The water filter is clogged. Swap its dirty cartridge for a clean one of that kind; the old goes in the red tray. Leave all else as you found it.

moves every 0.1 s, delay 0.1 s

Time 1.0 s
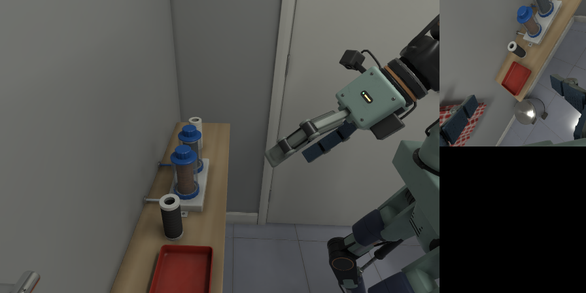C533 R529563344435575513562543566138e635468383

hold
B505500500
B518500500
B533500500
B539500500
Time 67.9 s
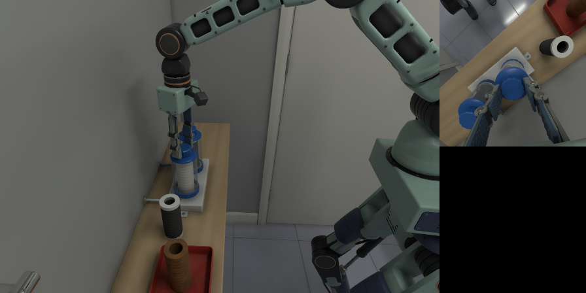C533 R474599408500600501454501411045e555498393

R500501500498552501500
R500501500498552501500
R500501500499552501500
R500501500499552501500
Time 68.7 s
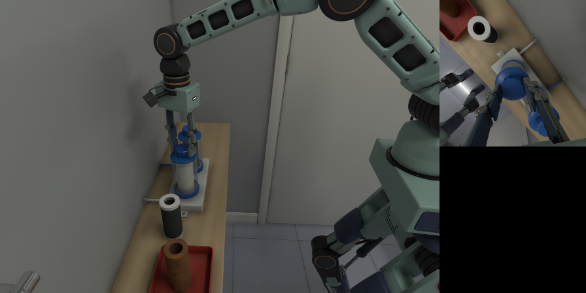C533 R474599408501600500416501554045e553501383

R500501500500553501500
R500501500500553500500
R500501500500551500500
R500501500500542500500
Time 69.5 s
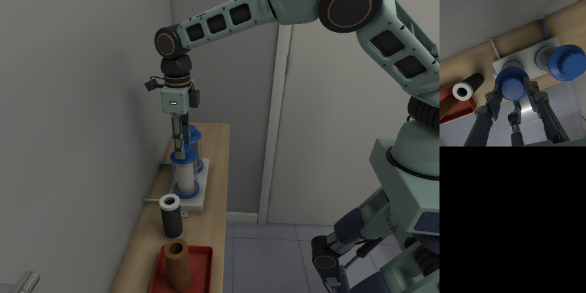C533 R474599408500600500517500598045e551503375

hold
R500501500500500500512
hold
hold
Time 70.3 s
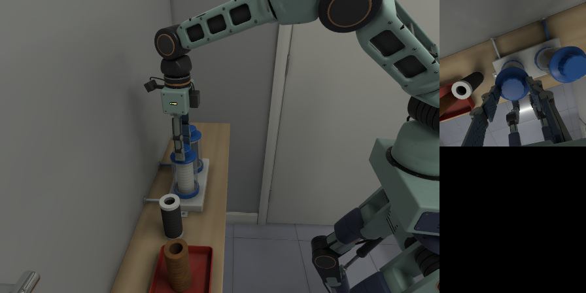C533 R474599408500600500509500600057e551503375

R500500500501455500500
R500500500501449500500
R500500500500447500500
R500500500500447500500
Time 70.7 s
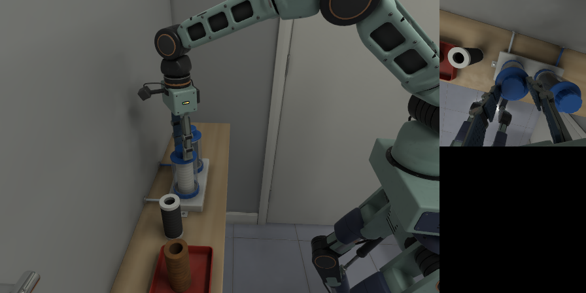C533 R474599408500600501453500588057e552501379

R500500500500447500500
R500500500501447500500
R499499501501447501500
R500499500500447500500
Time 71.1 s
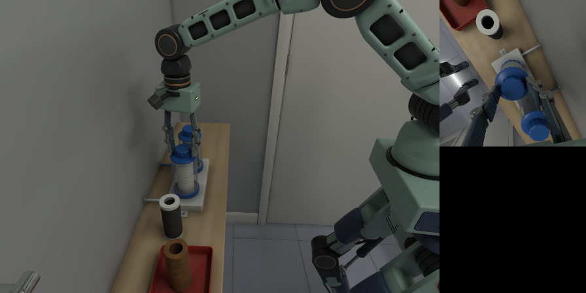C533 R474599408500600501402500519057e554500384

R501500500500447500500
R500501500500447500500
R500500500500448500500
R499499500501447500500
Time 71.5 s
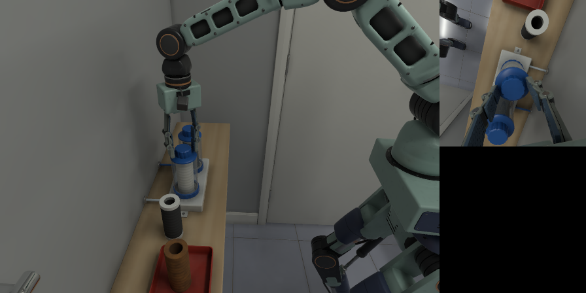C533 R474599408500600500417500444057e555498390

R500500500501446500500
R500500500500447500500
R500500500500447500500
R500500500500447500500
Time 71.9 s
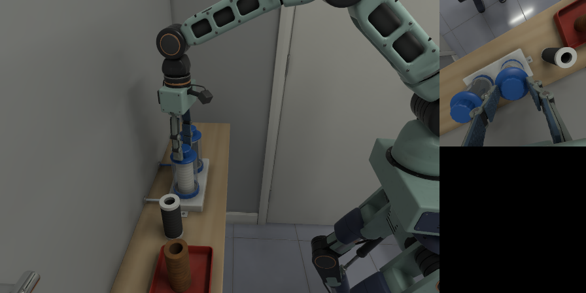C533 R474599408500600500483500402057e556498395

R500500500500447500500
R500500501501447500500
R501500500501447500500
R501501499500448500500
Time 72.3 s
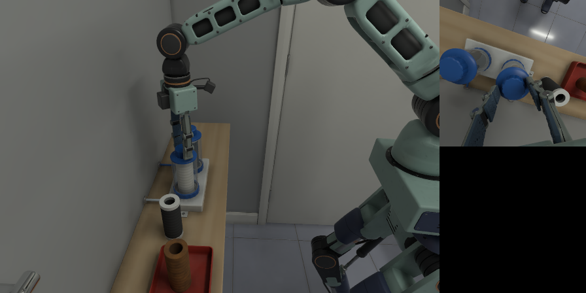C533 R474599408500600500558500418057e556499401

R500501500500447500500
R500500500500447500500
R500499500500447500500
R500500500500453501500
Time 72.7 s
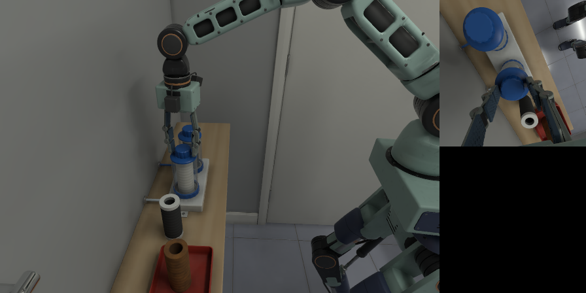C533 R474599408501600500599499484057e557500406

R500500500500462501500
R500500500500476500500
R500500500500489500500
hold
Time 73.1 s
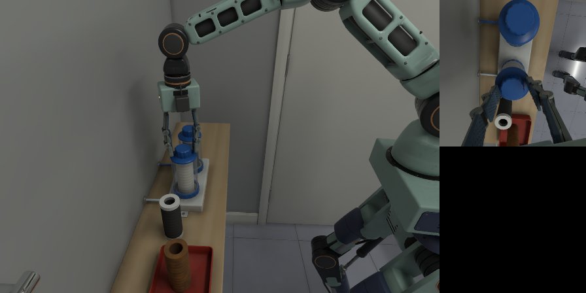C533 R474599408500600500595500530057e557501410

hold
R500500500500500500460
R500501500500500500460
R500500500500500500460
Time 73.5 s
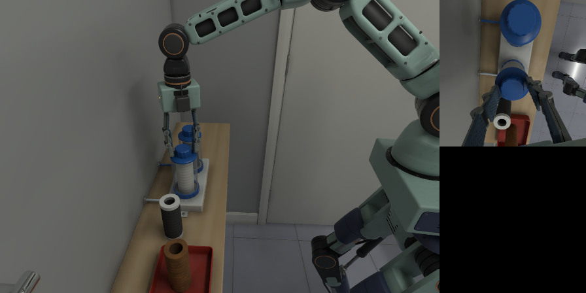C533 R474599408500600499594500533055e557501410

R500500500500500500460
R500500500500500499490
R500500500500500499490
R501500500501507500490
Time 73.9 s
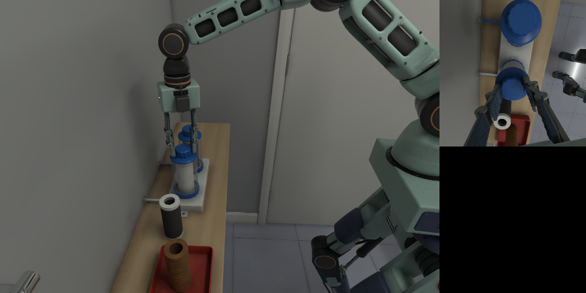C533 R474599408500600499594500533045e557501410

R501500500500520500500
R500500500500533499500
R500500500500543499500
R500500500500550499500
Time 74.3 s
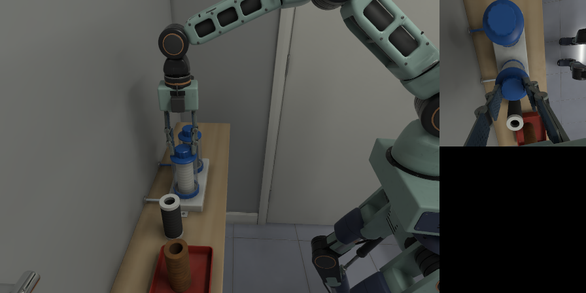C533 R474599408500600500600500498045e557500408

R500500500499551499500
R500500500499551499500
R500501500499551499500
R500501500499551499500
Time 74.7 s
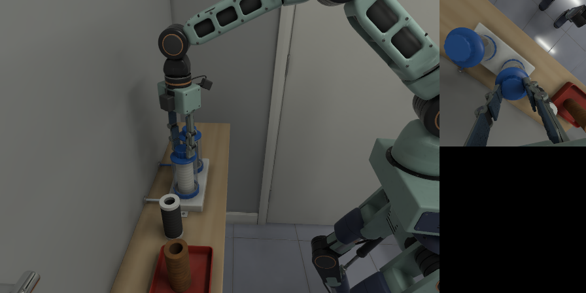C533 R474599408499600500571501429045e557499403

R500501500499551499500
R500501500498552499500
R500501500498552499500
R500501500498551500500
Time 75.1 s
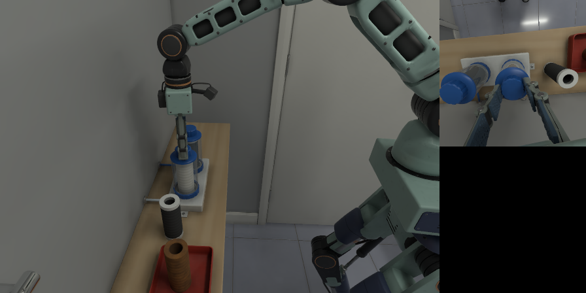C533 R474599408499600501502501400045e556498397

R500501500498551500500
R500501500498551500500
R500501501498551501500
R500501501498552501500
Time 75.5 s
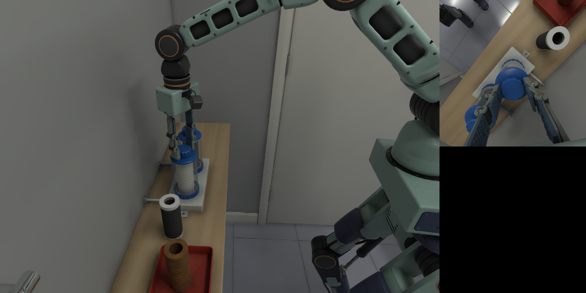C533 R474600408501600502432502427045e555499391

R500501501498552501500
R500501501498551502500
R500501501499551502500
R500501501499551502500
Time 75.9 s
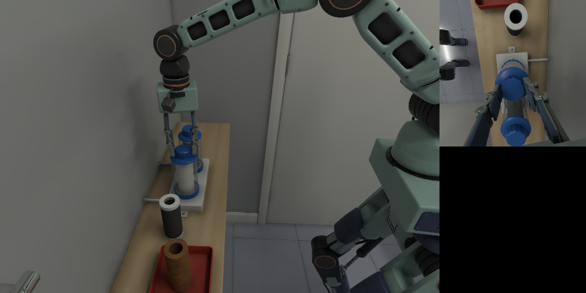C533 R474600408501600501400501495045e553500387

R500501501500551502500
R500501501500549501500
R500501500500543501500
R501501500501536501500
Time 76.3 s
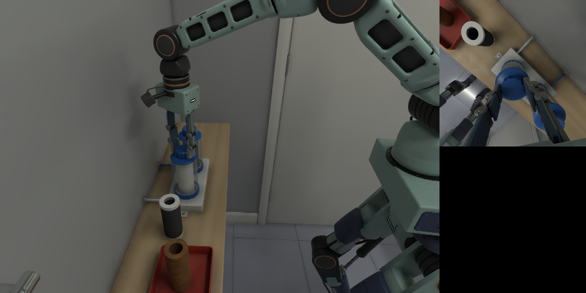C533 R474600408501600500417501556045e552501382

R501501500501531501500
R501501500501526501500
R500501500501521500500
R500501500501517500500
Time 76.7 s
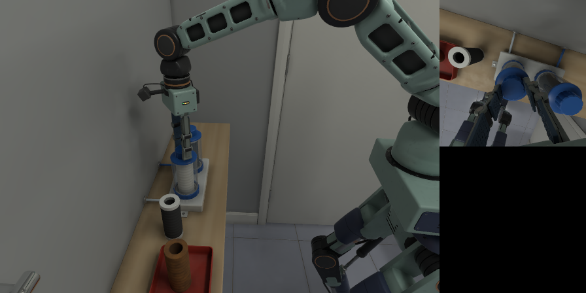C533 R474600408500600500456501590045e552502379

R501501500501515500500
R501501500501511500500
hold
hold
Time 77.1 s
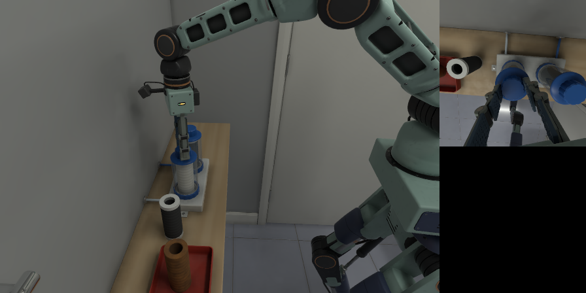C533 R474600408500600500472500596045e552502378

R501501500501508500500
R501501500501513500500
R501501500501510500500
hold
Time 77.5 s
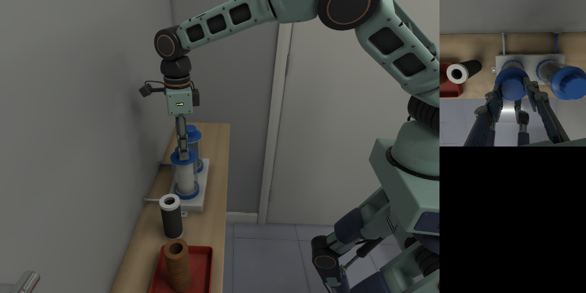C533 R474600408500600500481500598045e552503377

R500501500500503500500
hold
R500501500500503500500
R500501500500509500500
R500501500500514500500
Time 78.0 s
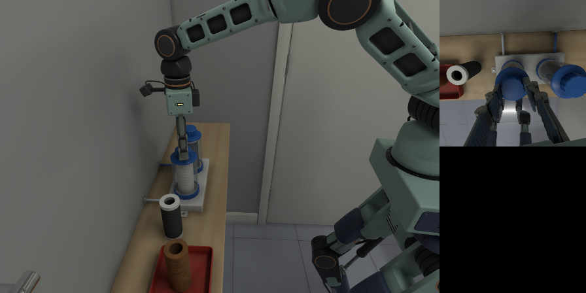C533 R474600408500600500484500599044e552503376

R500500500500511500500
hold
hold
R500500500500502500516
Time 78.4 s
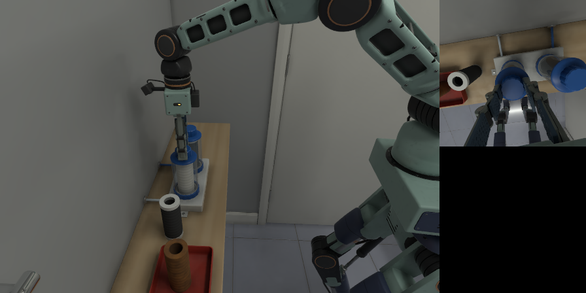C533 R474600408500600500495500600044e551503376

hold
hold
hold
R500498500500500500512
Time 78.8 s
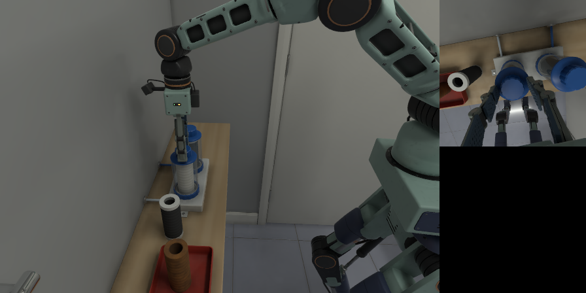C533 R474600408500600500496500600060e551503376

R500487500
R501474500500500500519
R509462498
R518455497
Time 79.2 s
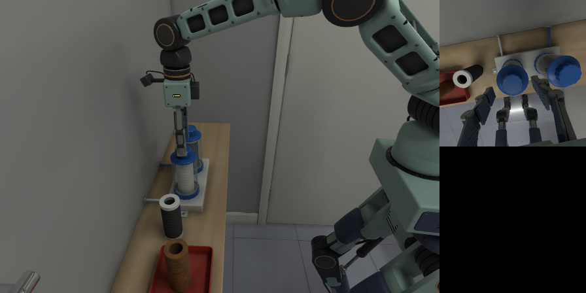C533 R474594408500600500496500600078e553501376

R530458496
R536465495
R530475495
R521484497
